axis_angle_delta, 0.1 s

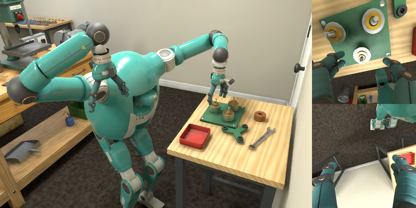R 280 -299 1161, 0 0 -100, 0 100 0, 126, tips 0 -75 146, 12 74 147, -12 74 147. L 387 280 949, -1 1 -100, -6 -100 -1, 90, tips 0 54 145, 12 -53 146, -12 -53 146. Base. Camera 957 -749 1591, -61 62 -50, 73 68 -5

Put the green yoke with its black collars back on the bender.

right position: 0.0 0.0 0.0
left position: 2.1 -1.4 0.5; rotation: -0.03 0.04 -1.00 10.5; gripper: 10.4; thumb: 0.0 0.7 0.0; index: 0.0 -0.7 0.0; middle: 0.0 -0.7 0.0
